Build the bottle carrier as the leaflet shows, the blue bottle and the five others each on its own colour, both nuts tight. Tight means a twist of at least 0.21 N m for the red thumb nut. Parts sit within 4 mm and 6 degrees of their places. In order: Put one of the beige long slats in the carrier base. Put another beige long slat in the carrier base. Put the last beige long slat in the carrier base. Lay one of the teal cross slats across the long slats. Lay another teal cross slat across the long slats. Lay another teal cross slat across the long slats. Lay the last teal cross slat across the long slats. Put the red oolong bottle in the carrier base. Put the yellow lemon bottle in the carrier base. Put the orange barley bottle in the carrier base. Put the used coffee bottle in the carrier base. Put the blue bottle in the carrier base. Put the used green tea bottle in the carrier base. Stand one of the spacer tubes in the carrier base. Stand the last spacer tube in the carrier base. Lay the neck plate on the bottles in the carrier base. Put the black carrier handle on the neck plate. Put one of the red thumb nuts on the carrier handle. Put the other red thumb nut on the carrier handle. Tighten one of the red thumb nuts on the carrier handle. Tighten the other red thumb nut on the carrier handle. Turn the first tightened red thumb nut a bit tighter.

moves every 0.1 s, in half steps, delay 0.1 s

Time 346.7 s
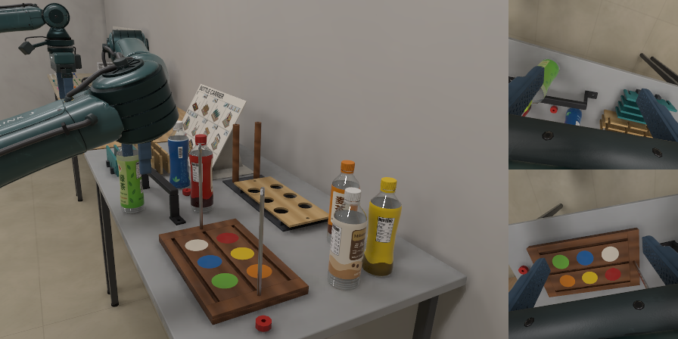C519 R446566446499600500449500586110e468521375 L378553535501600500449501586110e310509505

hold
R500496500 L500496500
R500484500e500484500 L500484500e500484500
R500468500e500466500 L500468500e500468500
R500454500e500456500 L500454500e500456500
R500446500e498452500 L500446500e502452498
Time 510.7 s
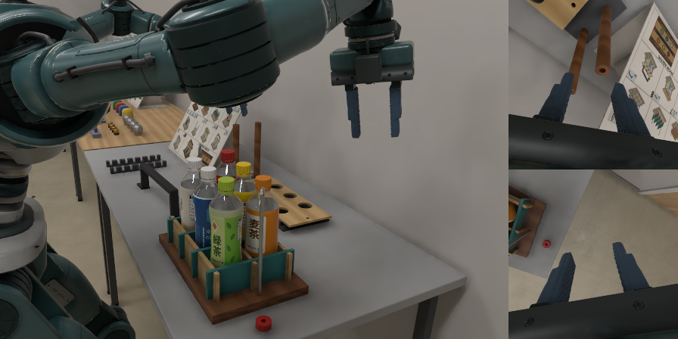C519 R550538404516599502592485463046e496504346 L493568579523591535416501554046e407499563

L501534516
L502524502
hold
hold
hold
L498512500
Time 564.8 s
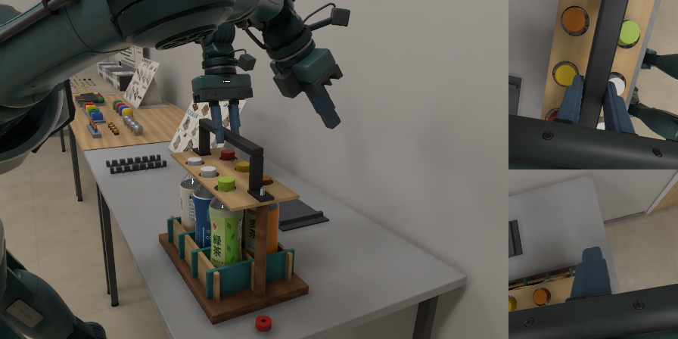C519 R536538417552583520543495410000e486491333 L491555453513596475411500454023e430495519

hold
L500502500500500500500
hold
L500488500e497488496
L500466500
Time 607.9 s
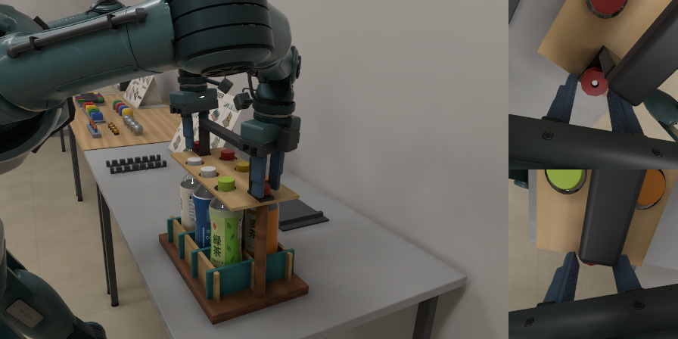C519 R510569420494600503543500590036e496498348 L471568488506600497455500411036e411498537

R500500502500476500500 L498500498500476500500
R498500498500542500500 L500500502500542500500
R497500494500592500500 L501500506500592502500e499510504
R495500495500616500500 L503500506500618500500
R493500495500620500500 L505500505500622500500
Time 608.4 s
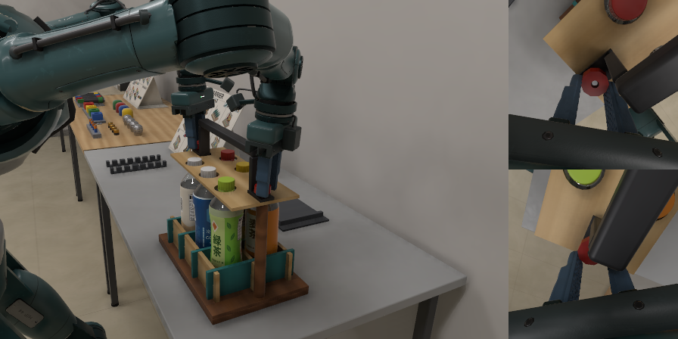C519 R509569420494600504560501580028e495497346 L471568489505600496439500421027e411500538

R493500497500622500500e492486491 L507500505500622500500
R491500497500622500500 L507500503500622500500
R492500499500622500500 L509500503500622500500
R492500501500606500508e495480505 L506500501500606500509e513508494
R498500500500526500500 L502500502500524500500
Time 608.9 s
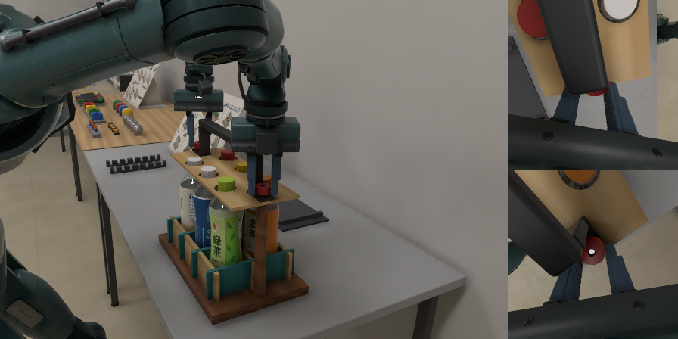C519 R507569419501600506599500484028e493493345 L473568489499600493402500518027e413504537

R504500499500438500500 L496500501500436500500
R508500501500390502500 L492500499500390500500
R508500501500380500500e507514505 L491500497500380500500e486482502
R507500503500380500500e506510509 L493500497500380500500e490476500
R507498503500380500500 L493500495500380500500
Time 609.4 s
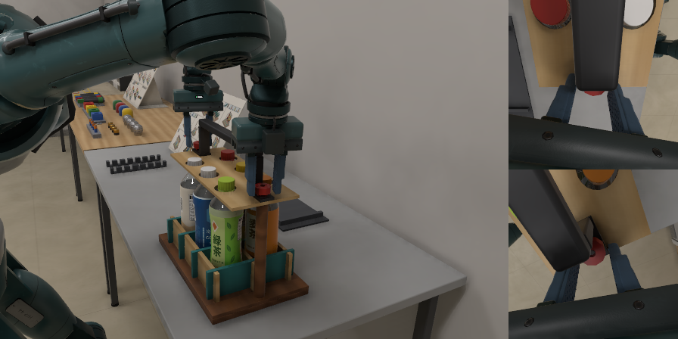C519 R509569420497600506589500546036e494496346 L472568489503600494411500455036e411501538

R505500505500380500500 L495500495500380500500
R503500508500386500500e509508519 L497500494500388500500
R501502506500426500500 L499500496500428500500
L500500498500472500500
L500500498
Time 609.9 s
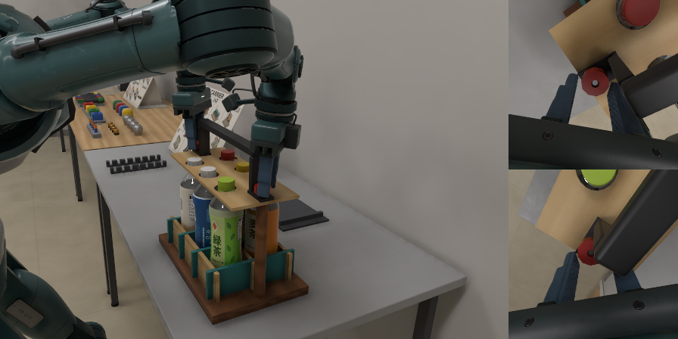C519 R510569421493600501522500597036e496499349 L471568488506600498476500403036e411498537

hold
hold
hold
R502498498500498500490 L500500500500498500489
R502498498500504500500 L500500500500504500500
R499500496500544500500 L501500504500544500500
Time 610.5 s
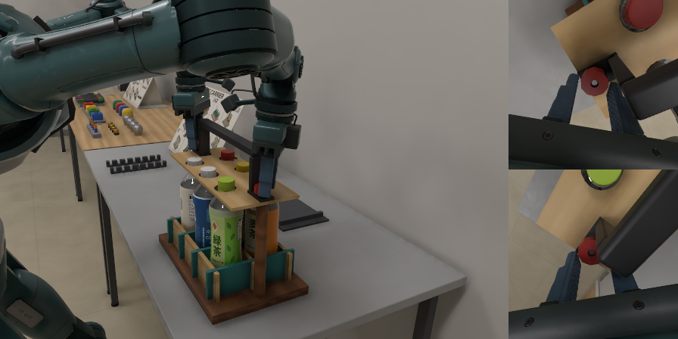C519 R510569421493600501523500597028e496499349 L471568488507600498475500403028e411498537

R497500494500590500500 L501500506500592500500
R495500495500616500500e492486487 L503500506500616500500e499514504
R495500495500622500497 L505500505500622500500
R493500497500622500500 L507498505500622500500
R493500497500622500500e493484495 L507498503500622500500
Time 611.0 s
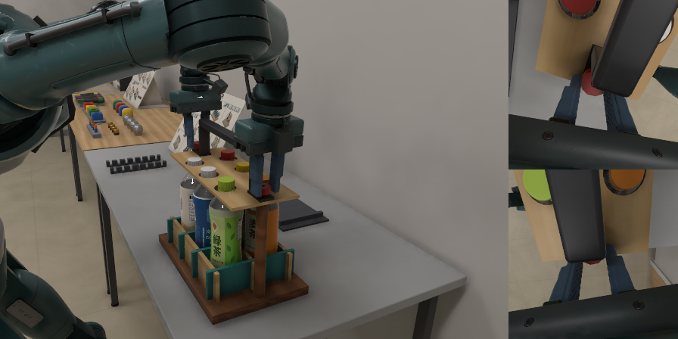C519 R509569419497600506593500537027e494496345 L472568489503600494407500464027e411502538

R492500499500622500500 L508498501500622500500
R494500501500606500508 L506498501500606500509
R498500500500526500500 L502498500500524500500e502496498
R504500499500438500500e502508500 L496500501500436500500
R506500499500390500500 L492500499500390500500
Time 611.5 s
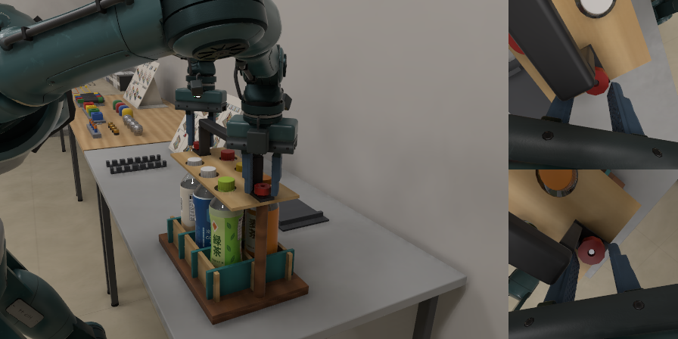C519 R508569419500600506600500495035e494494345 L473568489500600493400500507036e413503537

R508500501500380500500 L492500499500380500500
R507500503500380500500e508514511 L493500497500380500500
R507500505500380500500 L493500495500380500500
R505500507500380500500 L495500495500380500500e499478494
R503500506500386500490 L497502492500388500489
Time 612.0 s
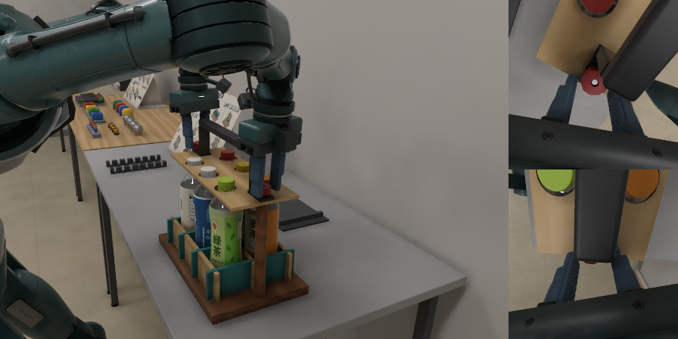C519 R509569420494600503552500585035e495498347 L471568489506600496447500415036e410499537

R503500504498424500500 L499500494500426500500
R500500502498476500500 L498500498500476500500
R497500496500542500500e495490497 L500498502500540500500
R497500494502592500500 L501498506500592500500
R495500493500616500500 L503498506500618500500
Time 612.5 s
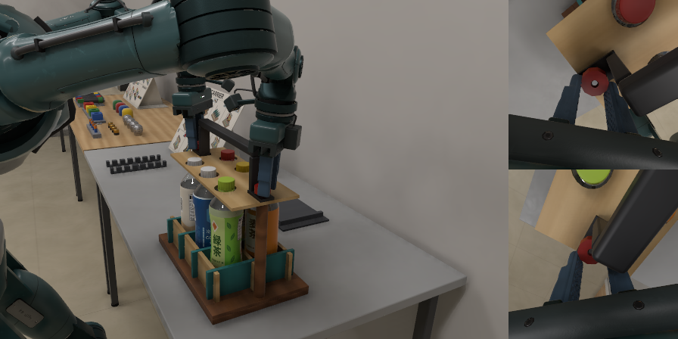C519 R510569420494600503551501586027e495498347 L471568488506600497448500415028e411499537

R493500495500622500500e492484487 L505498505500622500500e503514504
R493500495500622500500 L507498505500622500500
R491500497500622500500 L507498503500622500500
R492500499500622500500e494484501 L507498503500620500500
R492500501500606500508e495480505 L506498501500606500508
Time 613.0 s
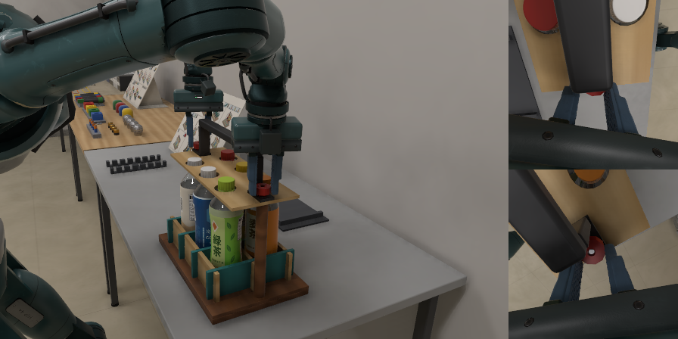C519 R508569419500600506600500495028e494494345 L473568489500600493400500507028e412504537

R498498500500526500500e498494502 L502498502500526500500
R504498499500438500500 L496500501500438500500
R506500501500400502500 L493502497500400500500e487484504
R505502503500402502500 L495500495500402500500
R503500506500408500500e506508511 L497500494500406500500
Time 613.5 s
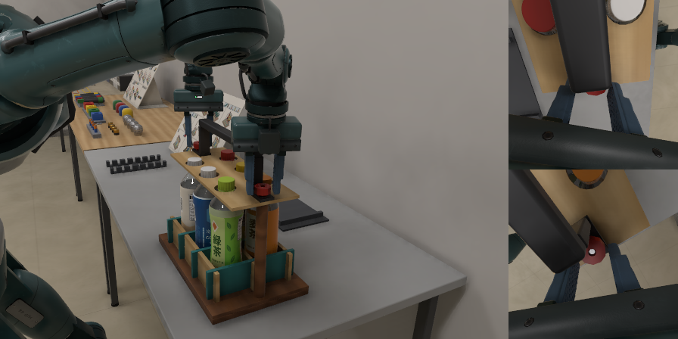C519 R508569420497600506595501530035e494496345 L472568489502600494404500472036e412502537

R503500506500408498500 L497500494500406500500
R501500506500408500500 L499500494500408500500
R499500504500414500500 L501500496500414500500
R498500502500444500500 L502500498500444500500
R500500500500478500500
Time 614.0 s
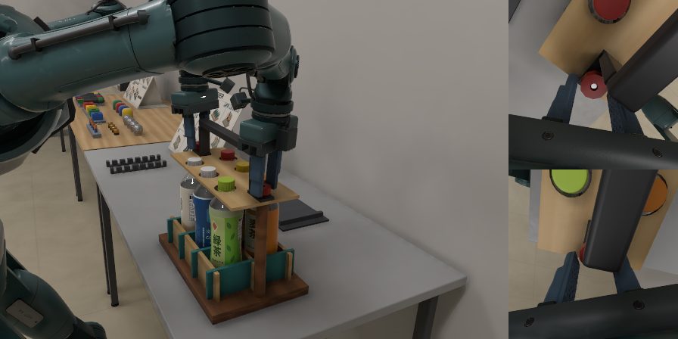C519 R508569421494600503551501586035e496498348 L472568488506600497448500415036e412499537

hold
hold
R500500500500500500464 L500500500500500500464
hold
hold
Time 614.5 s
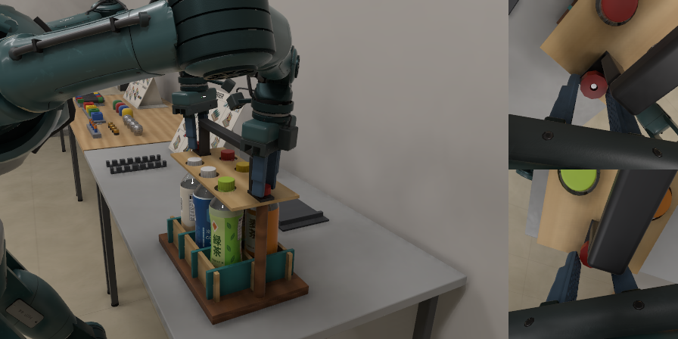C519 R508569421494600503549500587029e496499348 L472568488506600497449500414029e412499537

hold
R500500500500506500500e498492502 L500500500500506500500
R498500500500528500500 L502500500500528500500e502494498
R498500500500552500500 L502500500500552500500
R498500500500566500500 L502500500500566500500
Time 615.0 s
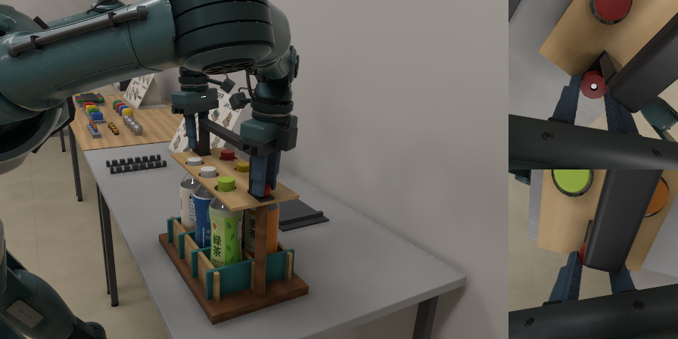C519 R508569421495600504564501577028e495497347 L472568488505600496434500425029e412499537

R498500500500570500500 L502500500500568500500
R500500498500572500500 L502500500500568500500
R500500498500566500500 L502500500500564500500
R500500498500542500500 L502500500500544500500
hold
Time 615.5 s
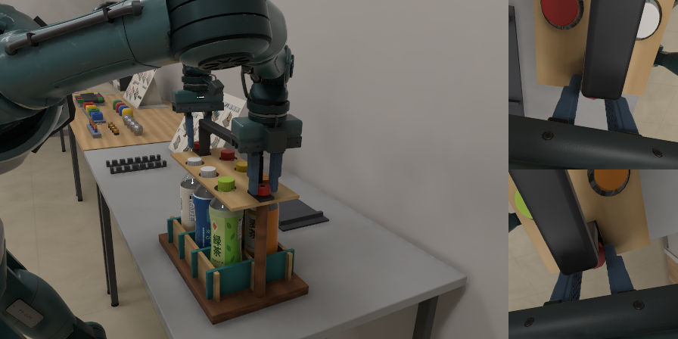C519 R508569421497600506594500533027e495496346 L473568488502600494405500469028e412502537

hold
hold
R500500500500522500500e498492502 L500500500500520500500
R500500500500544500500 L500500500500542500500
R500500500500554500500 L502500500500550500500
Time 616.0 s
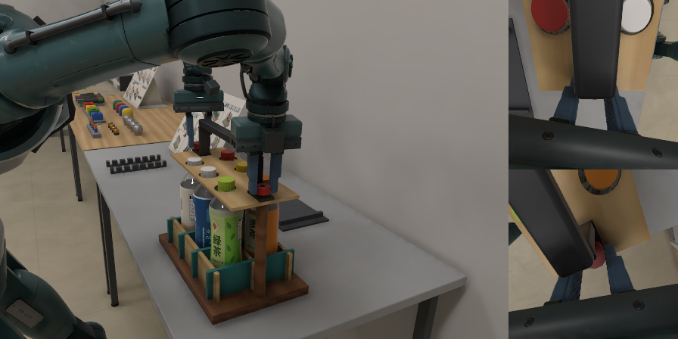C519 R508569421498600506598500519027e494495346 L473568488501600494401500483027e413502537

R500500500500552500500 L502500500500548500500
R500500500500536500500 L502500500500534500500
hold
hold
hold
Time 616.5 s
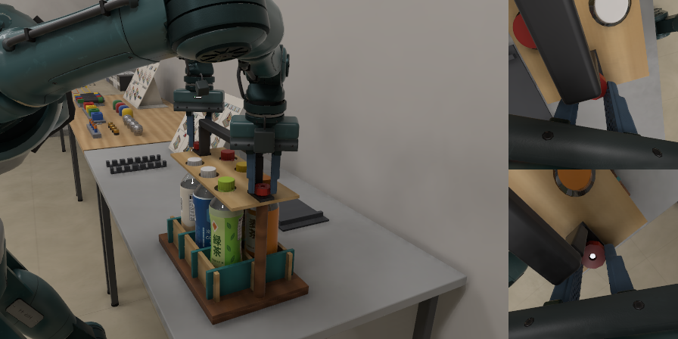C519 R508569421500600506600500498027e494494346 L473568488500600493400500505027e413503537

L500500500500504500510
L500500500500504500509
L500500500500502500500
hold
L500500500500478500500
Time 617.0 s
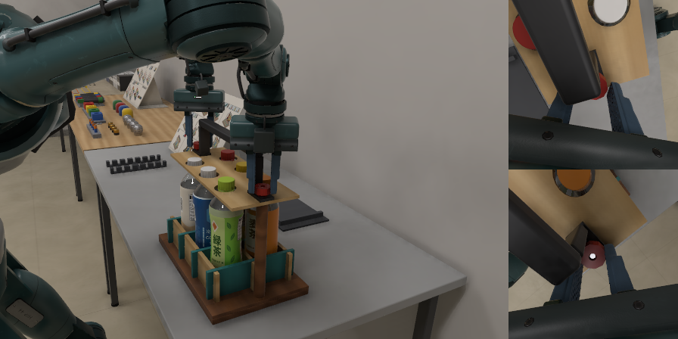C519 R508569421500600506600500497027e494494346 L473568488500600493400500507036e413504537

L498500500500440500500e494488501
L498500500500410500500
L498500500500400500500
L498500500500398500500
L500500498500398500500e497480496
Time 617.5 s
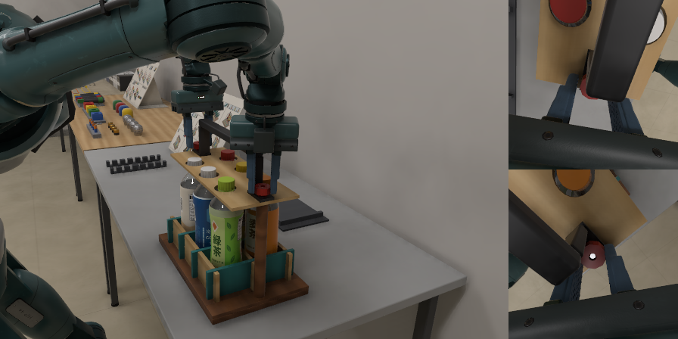C519 R508569421500600506600500497027e494494346 L472568488504600495421500438036e412501537

L500500498500420500464
L500500498500458500500
R500500500
hold
L500500500500510500500
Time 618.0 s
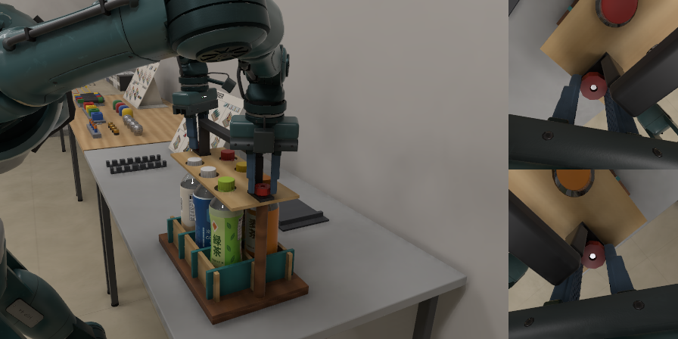C519 R508569421500600506600500497027e494494346 L472568488506600497449500414029e412498536

L500500500500530500500
L500500500500546500500
L500500500500554500500
L500500500500542500500
L500500500500520500500
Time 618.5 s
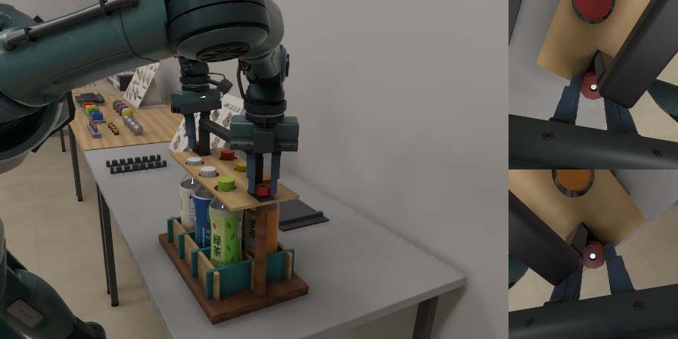C519 R508569421500600506600500496027e494494346 L472568488505600495424500435027e412500537

hold
hold
R500500500500504500513 L500500500500506500513
hold
R500500500500502500500 L500500500500504500500
hold
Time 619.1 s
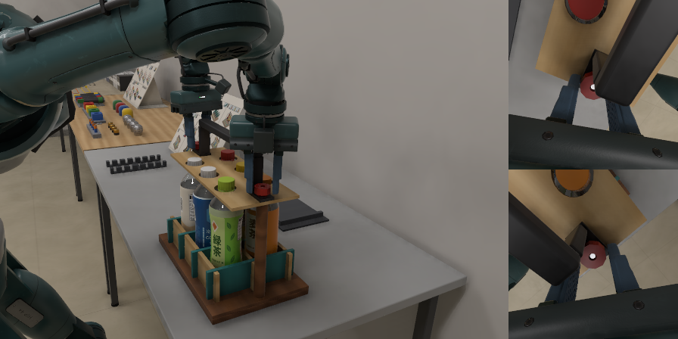C519 R508569421500600506600500495040e494494346 L472568488504600495422500438040e412501537

R500498500 L500496500
R500482500 L500480500
R500460498e491482495 L498460500
R500438490e484474487 L493440507
R502426477e480476475 L482428515e470466505
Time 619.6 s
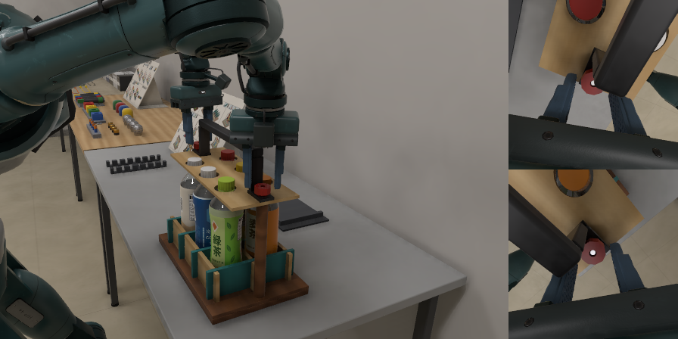C519 R508564421500600506600500495040e492491345 L472563488504600495421500438040e410498537

R503422459e475482458 L468422526
R505424442 L455422536
R506428436 L450428541
R506434440 L452434540
R504450453 L463450531
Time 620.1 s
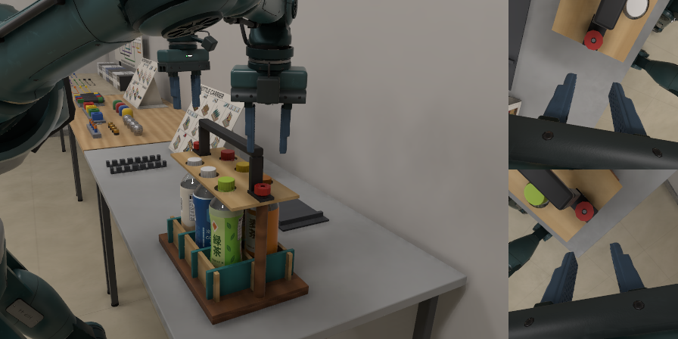C519 R509544408500600506600500495040e485489332 L462543496505600495421501438040e396491542

R503466467 L475466520
R503484483 L488484510
hold
R500500500
hold
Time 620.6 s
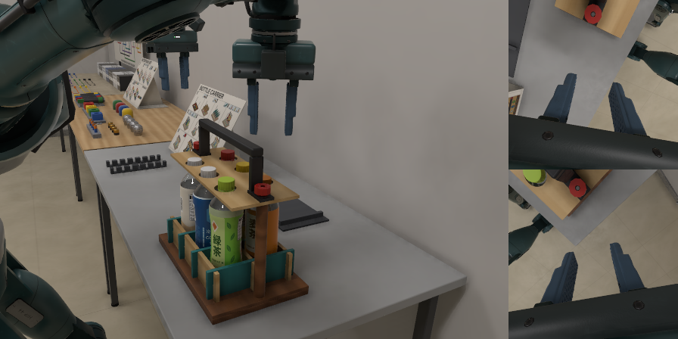C519 R510538402500600506600500495040e483489329 L457537500504600495421501438040e392491543

hold
hold
hold
hold
hold
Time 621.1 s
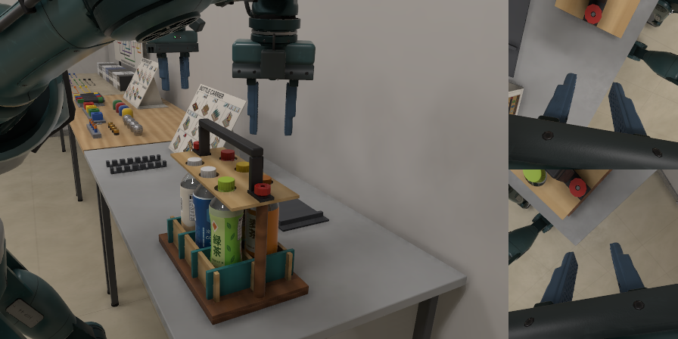C519 R510538402500600506600500495040e483489329 L458537500504600495421501438040e392491543

hold
hold
hold
hold
hold
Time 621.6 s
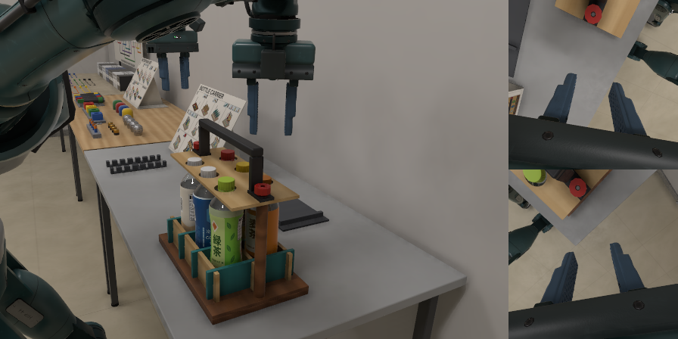C519 R510538402500600506600500495040e483489329 L458537500504600495421501438040e392491543

done
